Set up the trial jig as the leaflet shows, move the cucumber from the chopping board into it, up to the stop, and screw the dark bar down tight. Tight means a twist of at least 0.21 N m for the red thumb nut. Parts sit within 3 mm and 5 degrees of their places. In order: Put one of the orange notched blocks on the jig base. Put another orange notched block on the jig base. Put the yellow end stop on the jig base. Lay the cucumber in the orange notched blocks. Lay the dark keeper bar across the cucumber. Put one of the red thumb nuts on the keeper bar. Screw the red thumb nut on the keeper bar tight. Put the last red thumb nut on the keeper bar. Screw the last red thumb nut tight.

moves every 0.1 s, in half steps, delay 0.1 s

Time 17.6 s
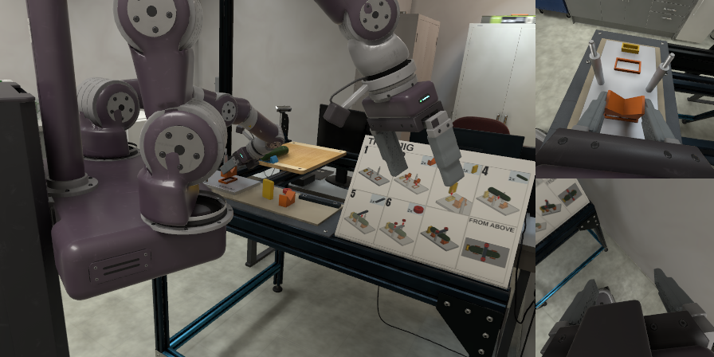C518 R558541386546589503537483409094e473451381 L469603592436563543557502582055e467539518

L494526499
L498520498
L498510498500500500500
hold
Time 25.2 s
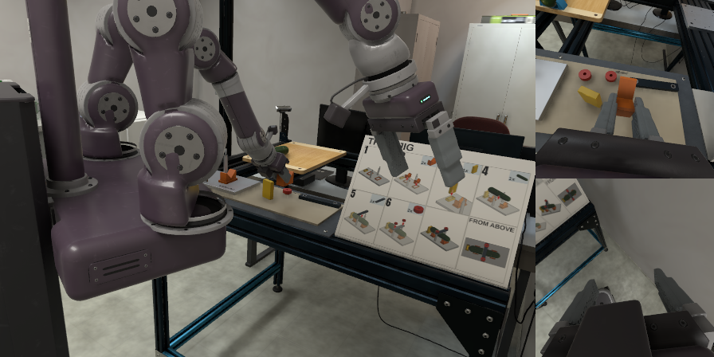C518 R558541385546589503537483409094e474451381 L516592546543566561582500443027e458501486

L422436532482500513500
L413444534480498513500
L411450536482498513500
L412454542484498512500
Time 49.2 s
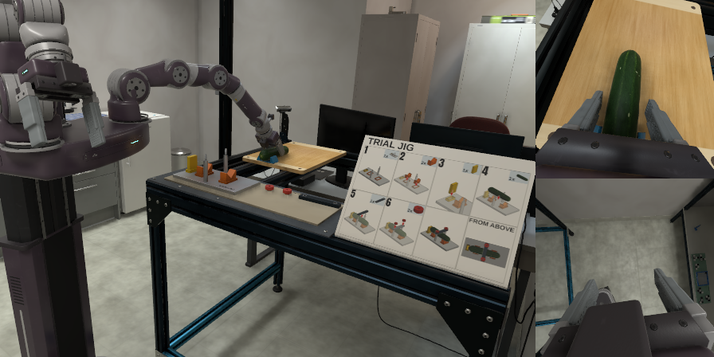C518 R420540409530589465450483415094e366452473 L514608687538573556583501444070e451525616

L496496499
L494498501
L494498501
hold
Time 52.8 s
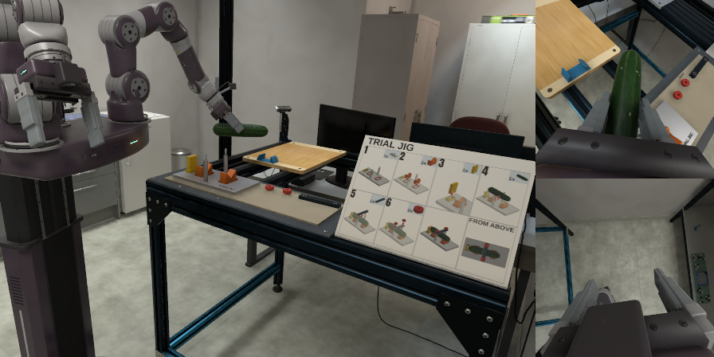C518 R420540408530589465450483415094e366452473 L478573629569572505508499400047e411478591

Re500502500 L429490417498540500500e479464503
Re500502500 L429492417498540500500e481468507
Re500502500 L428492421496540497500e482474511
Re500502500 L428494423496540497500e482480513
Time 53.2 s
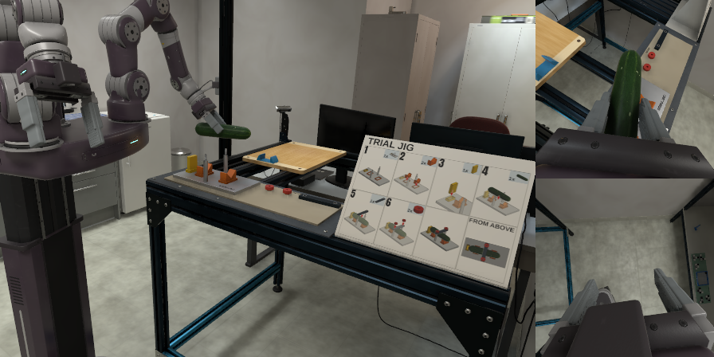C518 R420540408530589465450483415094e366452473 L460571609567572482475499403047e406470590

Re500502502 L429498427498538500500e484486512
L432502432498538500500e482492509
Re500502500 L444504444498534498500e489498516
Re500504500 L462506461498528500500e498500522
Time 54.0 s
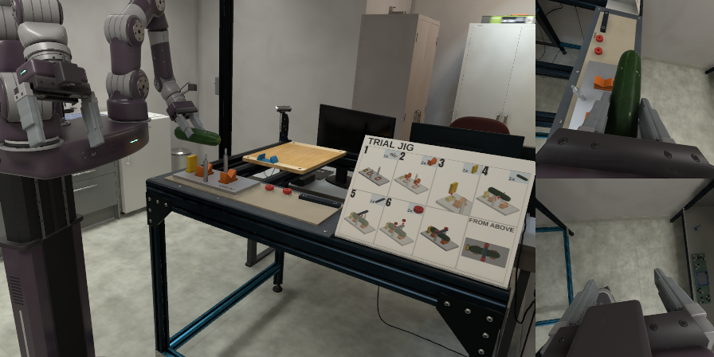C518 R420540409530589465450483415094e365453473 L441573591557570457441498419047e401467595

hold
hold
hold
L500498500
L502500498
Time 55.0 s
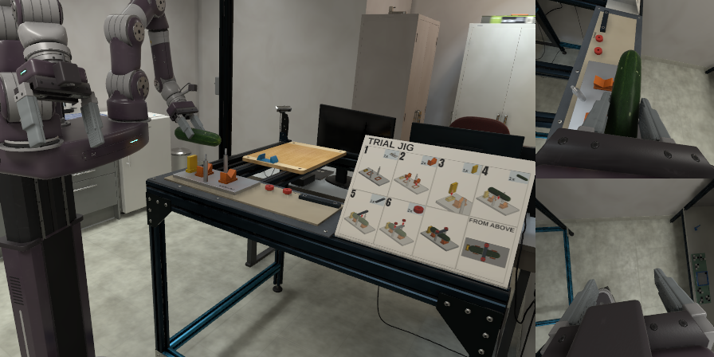C518 R420540408530589465450483415094e365453473 L441573591557570457441498419047e401467595

L542542517
L555554523500496500500
L559558526500494500500
L545560520500494500500
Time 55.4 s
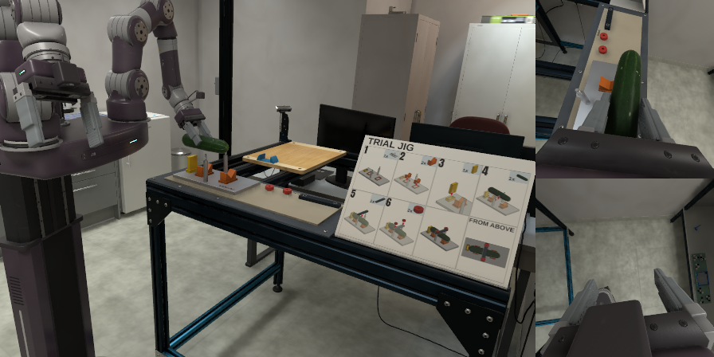C518 R420540408530589465450483415094e365453473 L449581594557570457442498419047e409474602

L530560513
L512556504
L500548500
L496528497
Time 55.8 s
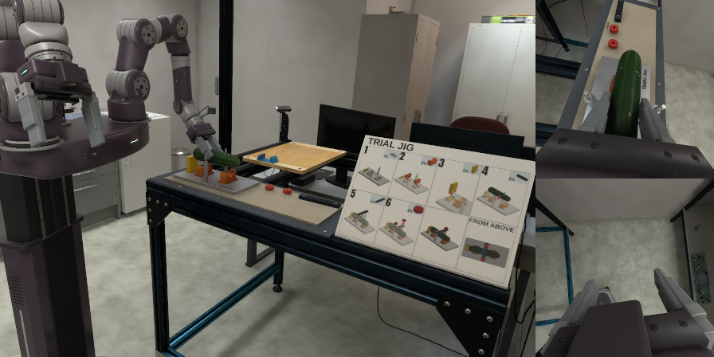C518 R420540409530589465450483415094e365453473 L457595598558570458444498417047e417487610

hold
hold
hold
hold
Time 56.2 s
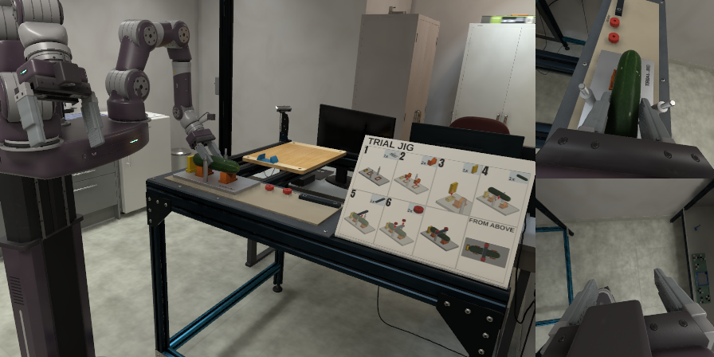C518 R420540409530589465450483415094e365453473 L457599598558570459444498417047e417490611

hold
L495504503
L493510505500498500500
L496510501
L498506500
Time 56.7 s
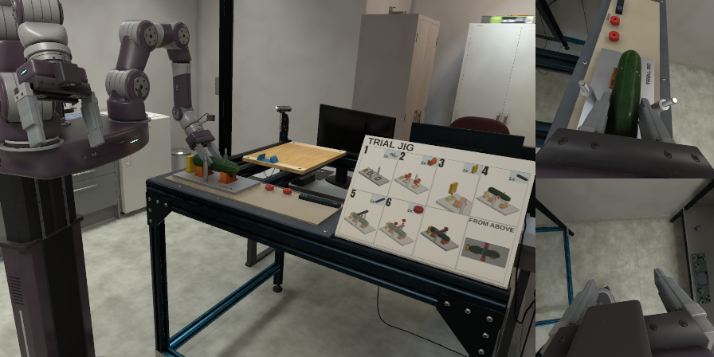C518 R420540408530589465450483415094e365453473 L457600598558570459444498417047e417492612

L498504498
hold
hold
hold
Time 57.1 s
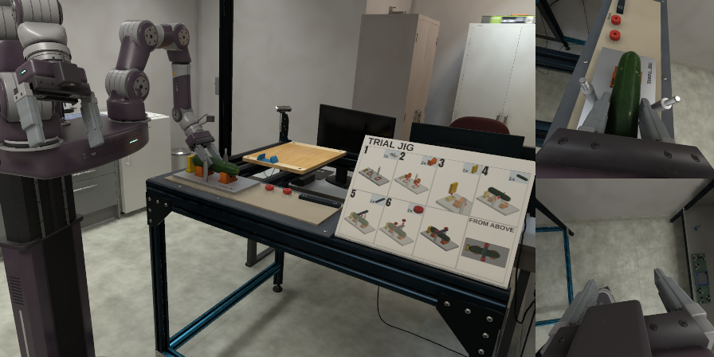C518 R420540408530589465450483415094e365453473 L457601598559570459445498417047e417492613

L498504498502500502512
hold
L498504498
L498500498500500500500
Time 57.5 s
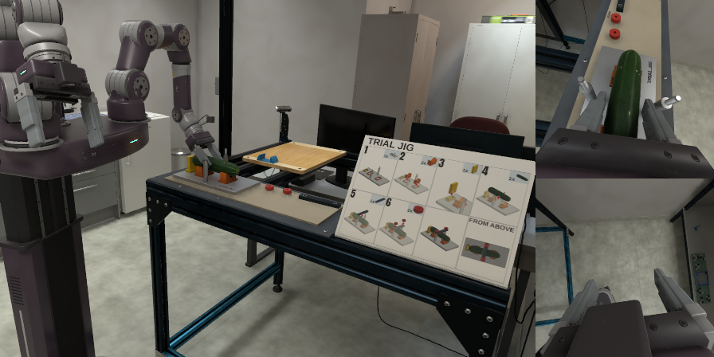C518 R420541408530589465450483415094e365453473 L457601598559570460445498417059e417493613

hold
hold
L500498500
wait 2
L493470505
L487438508
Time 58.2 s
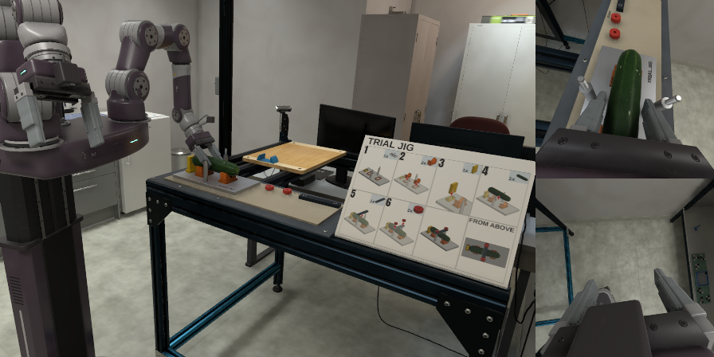C518 R420540408530589465450483415094e365453473 L457601598558570460445498417059e417493613

L484424497500504500500
L488424478500512500500
L494436448498522500500
L497452420498530500500
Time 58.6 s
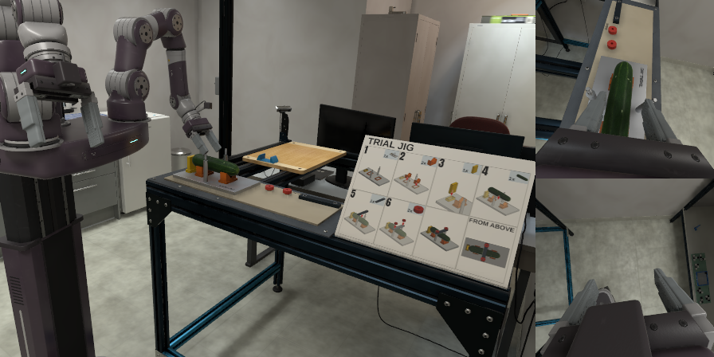C518 R420540409530589465450483415094e365453473 L454589598557571459443499418059e412480606

L493470408498536500500
L486484404498538500500
L477498407498538500500
L470512414498538500500
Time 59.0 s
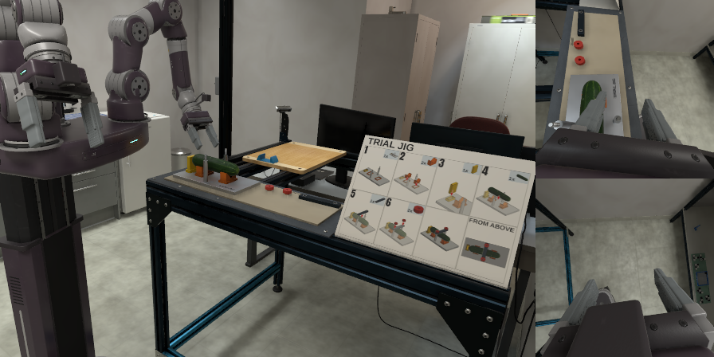C518 R420540408530589465450483415094e365453473 L452580579545571445424498435059e415473596

L471532432498532500500
L475546455498522500500
L484534475498512500500
L495510491500504500500
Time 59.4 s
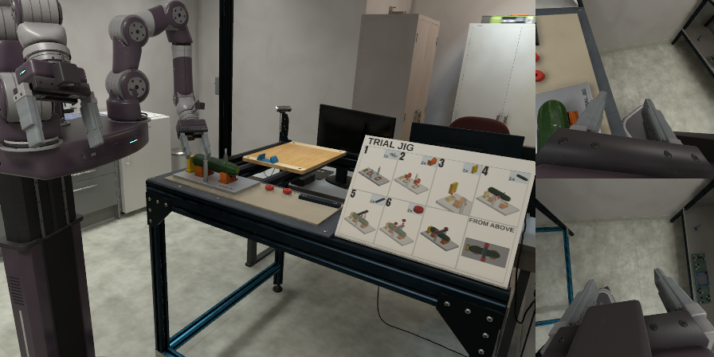C518 R420540408530589465450483415094e365453473 L447585565532570437412498453059e421478595

L498500500
hold
hold
B505496500
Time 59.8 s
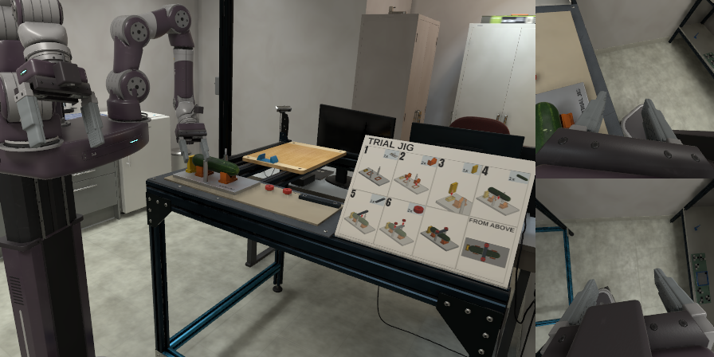C518 R420540408530589465450483415094e365453473 L446588564531570436410498456059e422479595

B514490500
B524483500
B533476499
B540470499
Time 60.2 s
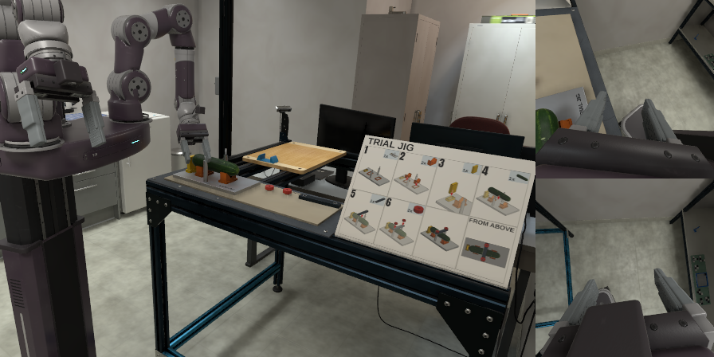C518 R423540405531588464450483415094e370453468 L449588560531570435410499456059e426479590

B546466500
B551464500
B552463499
B552462499
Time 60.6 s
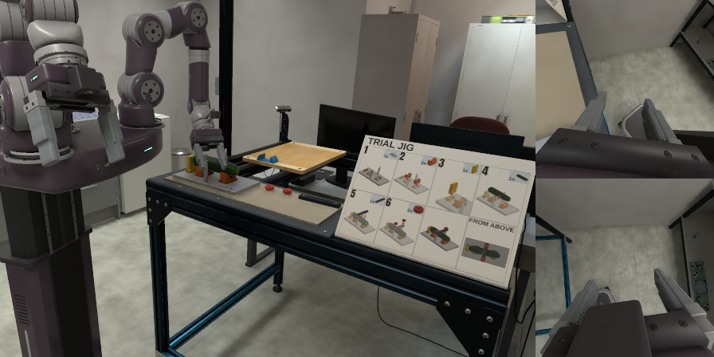C518 R439541384530589465450483415094e384453449 L465588539530570436410499456059e441479571

B550463500
B547466500
B541470500
B533476499
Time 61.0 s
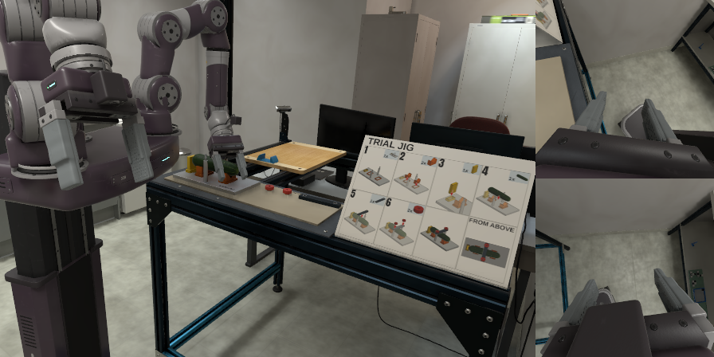C518 R454541365530589465450483415094e401453428 L480588520530570436410498456059e458479550

B524483499
B514490500
L494498509
hold
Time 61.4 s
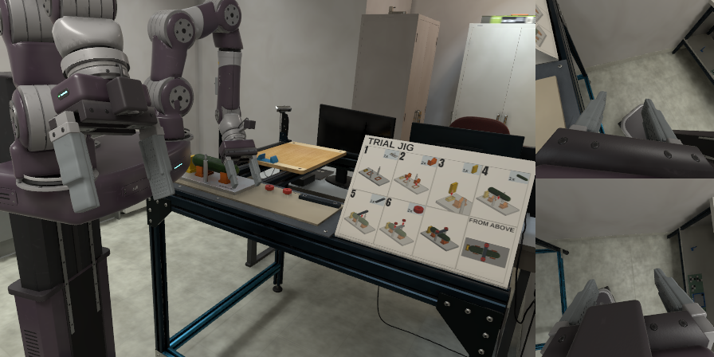C518 R464541351530589465450483415094e409453418 L490588506530571436410498456059e466479539

hold
hold
hold
hold
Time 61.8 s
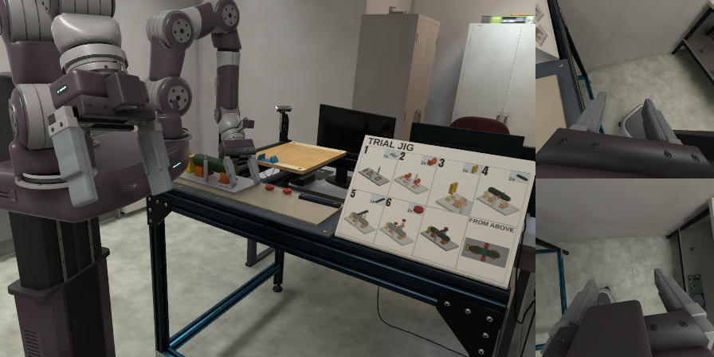C518 R463540352530589464450483415094e409453417 L489588507530570436410498456059e466479539

hold
hold
hold
L534502518500490500485
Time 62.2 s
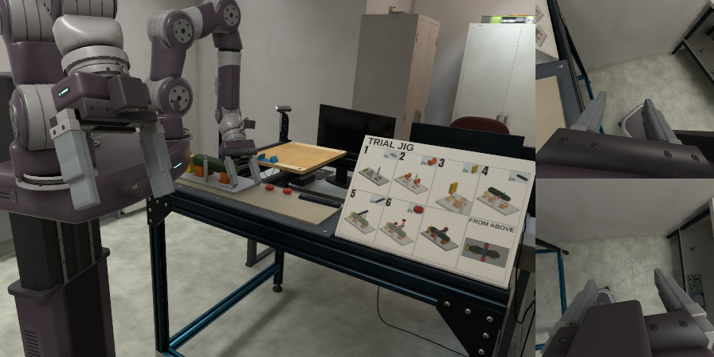C518 R464541352530589465450483415094e409453417 L490588507530570436410498456059e466479538

L573506536502482500500
L591510548502478500500
L596510557500476498500
L594512566500476498500
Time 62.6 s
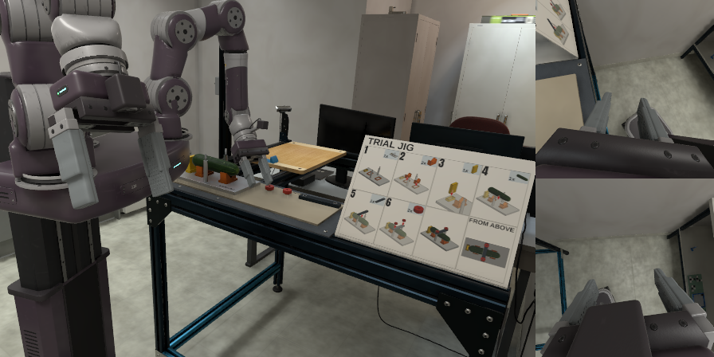C518 R463540352530589465450483415094e409453417 L500589512535571439414498449044e471481539

L587512571502476498500
L584512577502474498500
L580514580502476498500
L575516584502476498500
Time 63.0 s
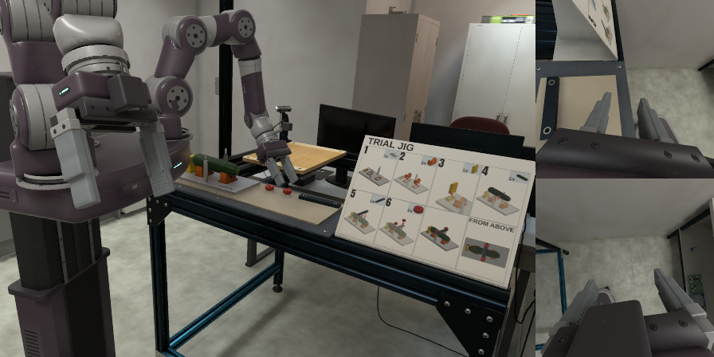C518 R464540352530589465450483415094e409453417 L520592526545571445424498435044e477487544

L571518587502476498500
L566522592502476498500
L558526591502478500500
L543532572502482500500
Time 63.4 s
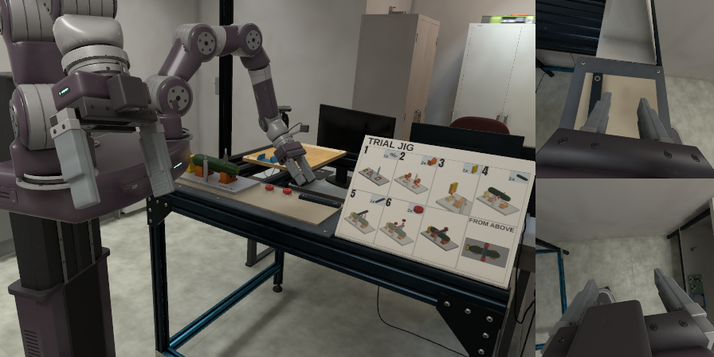C518 R464540352530589465450483415094e409453417 L538597547554571455437499422044e482495551

L528532551504486499500
L512520526
L503506509502496498500
hold
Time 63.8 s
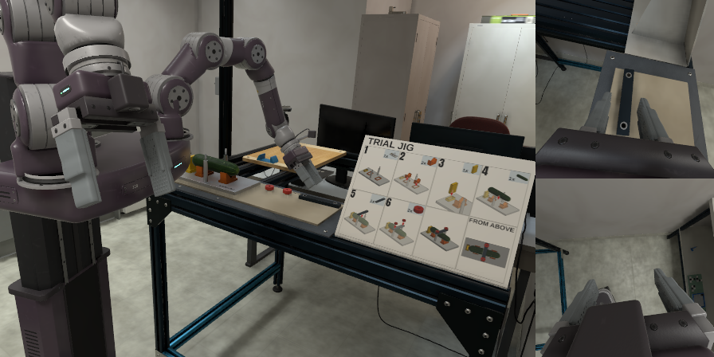C518 R464540352530589465450483415094e409453417 L544603558557572460444499417044e484503556

L498496500
hold
hold
L498498500
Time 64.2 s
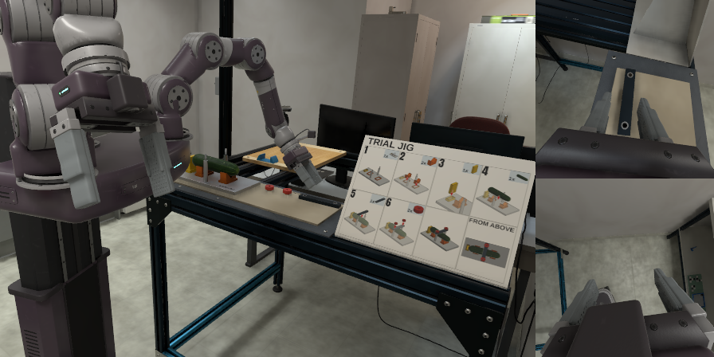C518 R464540352530589465450483415094e409453417 L545603559558572462445500416044e484503556

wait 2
L504510487500498500500
L511524473500496500500
L515532472
L516532478
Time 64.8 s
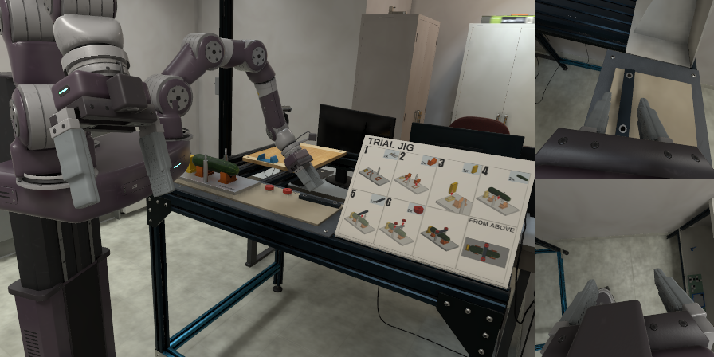C518 R464540352530589465450483415094e409453417 L546606556559572462446500416044e486505554

L515528484
L514524488
L507514493
hold
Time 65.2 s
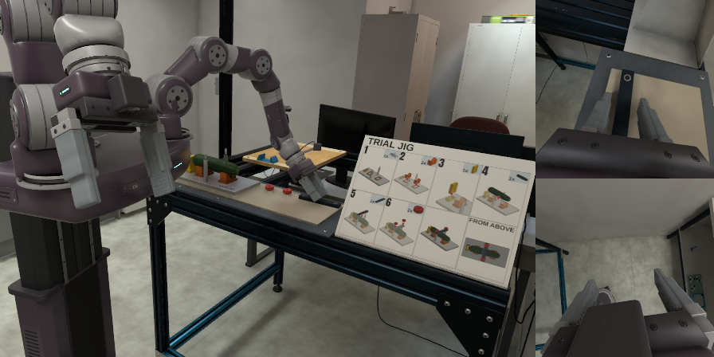C518 R464540352530589465450483415094e409453417 L550612553559572462447500416044e489511553

hold
hold
hold
L498498500500500500460
L498498500500500502460
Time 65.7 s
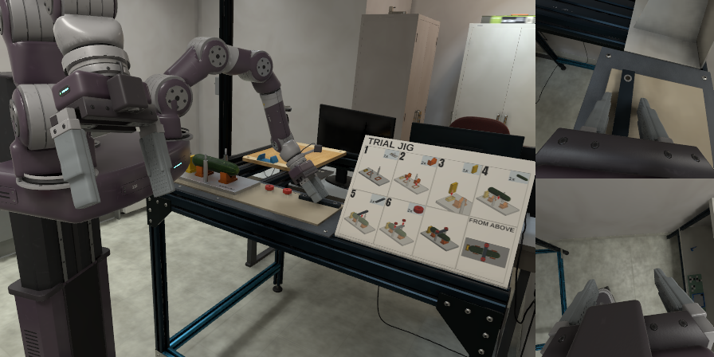C518 R464540352530589465450483415094e409453417 L550613552559571463447500415044e490512553

L498498498500500500467
L498498498
L498492500
L493462507500494500500
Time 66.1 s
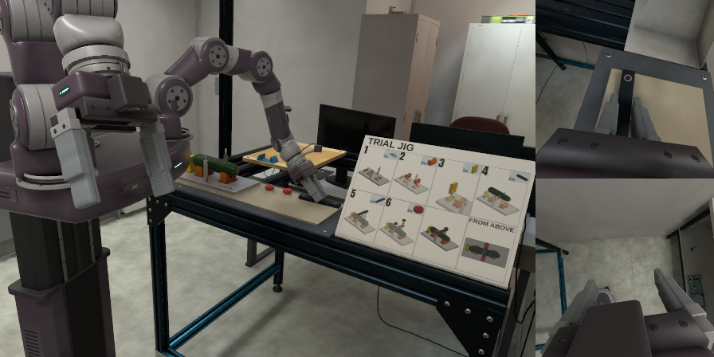C518 R464540352530589465450483415094e409453417 L550613552559571462447500415023e490512553

L483432517500488500500
L464422535500478500500
L445428552500470500500
L433438560500466502500
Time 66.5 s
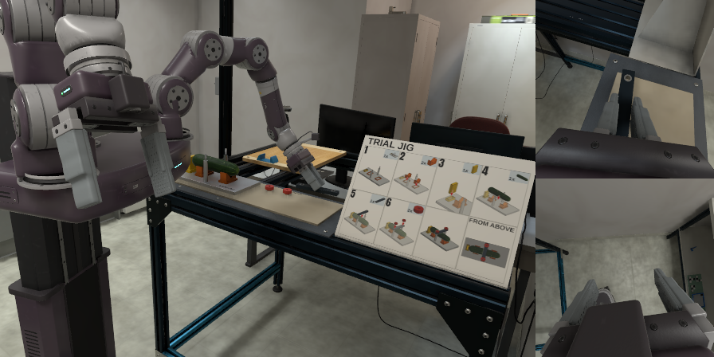C518 R464541352530589465450483415094e409453417 L547602557562572469455500411023e484501552

L427448561500464502500
L423456558500462502500
L424460554500462500500
L423464548500462500500
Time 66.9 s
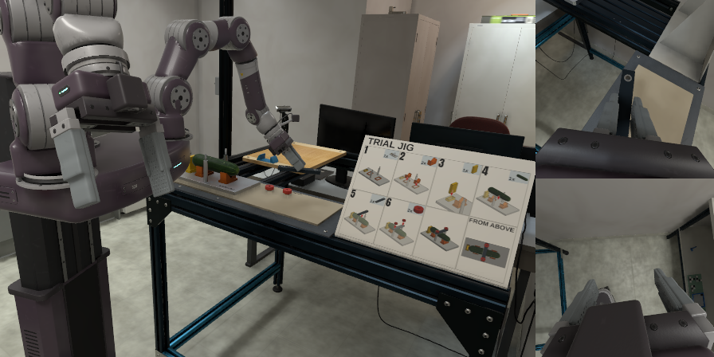C518 R464540352530589465450483415094e409453417 L531590570568572486481500402023e471488552

L419466545500462502500
L416470541500462502500
L415472536500462502500
L415474533500462502500
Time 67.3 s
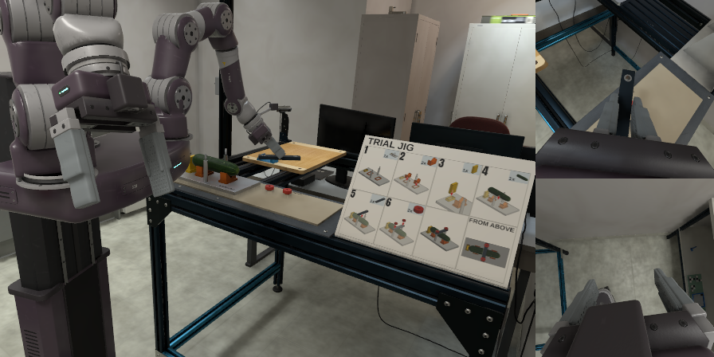C518 R464540352530589465450483415094e409453417 L515583580570571506509499400023e459480550

L416476529500462502500
L417478525502462502500
L415478520502462500500
L416482514500462500500
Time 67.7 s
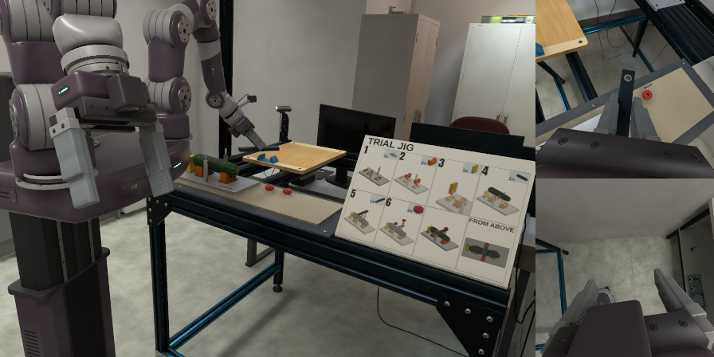C518 R463540352530589465450483415094e409453417 L497578587565572525536500407023e448475544

L417484511500462502500
Re500502500 L420488507500462502500e473478477
L421492501500462502500e478480486
Re502498498 L425498498500462502500e481484493
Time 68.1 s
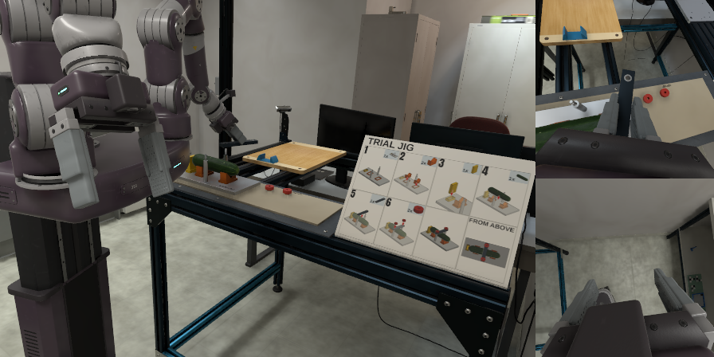C518 R463540352530589465450483415094e409453417 L479575590556571542560499420023e441471538

Re500502500 L430504496500464502500e484490499
L442516494500468502500e489506502
L458524495500474502500
L478516496
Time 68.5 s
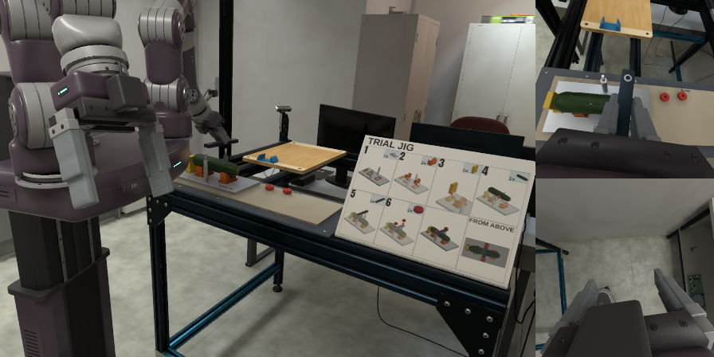C518 R463541352530589465450483415094e409453417 L464576589543572555579499438023e437469537

hold
hold
hold
hold
hold
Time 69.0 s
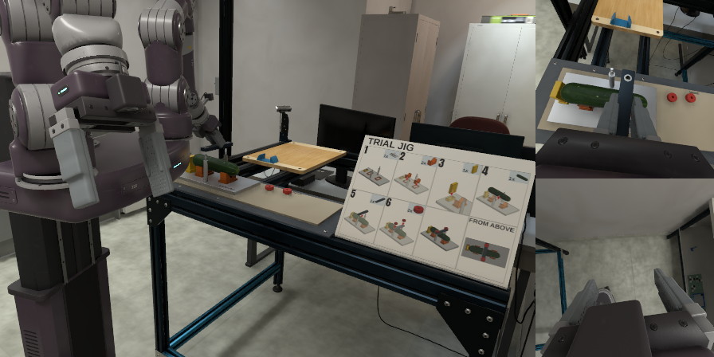C518 R463540352530589465450483415094e409454417 L461578589540572557582500443023e437470538

L502500498
hold
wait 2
L496504524500498500500
L492512549
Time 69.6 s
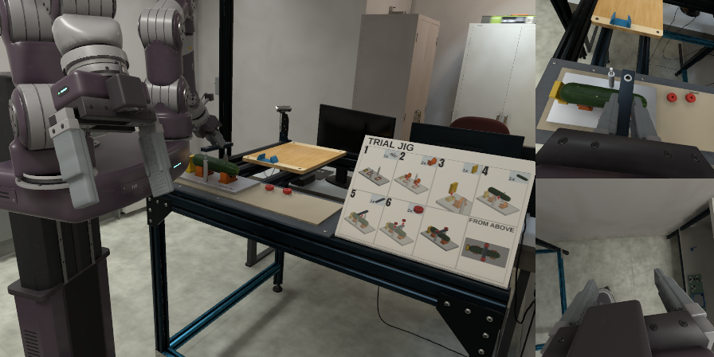C518 R463540352530589465450483415094e409454417 L461578589540572557582500443023e437470538

L490516557
L489516551500500498500
L493520531
L496524512
